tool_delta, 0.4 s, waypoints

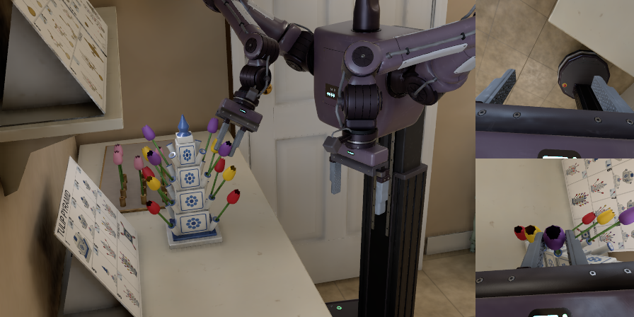R -60 567 1379, -42 77 -47, -87 -50 -4, 30. L 222 554 1057, 0 100 0, -60 0 80, 110. Base. Camera 852, -2 40 92, 100 5 0

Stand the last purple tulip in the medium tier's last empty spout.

R499499501500500500518 L500500500500500500500 B500500500
